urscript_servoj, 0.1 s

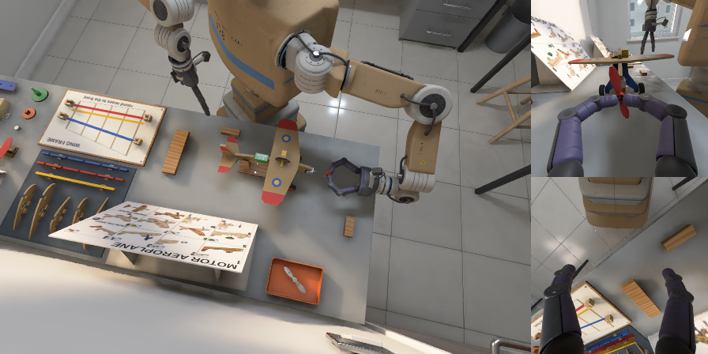R joints 120 -14 -89 93 -83 25 108, 283 27 102, 0 0 -100, 0 100 0, 126, tips 0 -74 146, 0 74 147. L joints 91 128 -130 85 -43 95 93, 109 485 74, 66 -75 -1, -75 -66 -2, 5, tips 0 12 130, 0 -9 131. Torso joints 377. Base. Camera 444 617 880, -21 -28 -94, -80 60 0
servoj([2.0912, -0.2416, -1.5494, 1.6176, -1.4522, 0.4367, 1.8909]) # right
rq_move(0) # right
set_thumb([0.000, -0.074, 0.146]) # right
set_index([0.000, 0.074, 0.147]) # right
servoj([1.5818, 2.2338, -2.2724, 1.4838, -0.7510, 1.6504, 1.6283]) # left
rq_move(245) # left
set_thumb([0.000, 0.012, 0.130]) # left
set_index([0.000, -0.009, 0.131]) # left
set_torso([0.377])
set_base([0.000, 0.000, 0.0000])

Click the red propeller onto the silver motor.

servoj([2.0914, -0.2425, -1.5498, 1.6168, -1.4524, 0.4371, 1.8908]) # right
servoj([1.6192, 2.2598, -2.2592, 1.5268, -0.7855, 1.6070, 1.6470]) # left
rq_move(255) # left
set_thumb([0.000, 0.010, 0.129]) # left
set_index([0.000, -0.005, 0.129]) # left
set_base([0.000, 0.000, -0.0002])
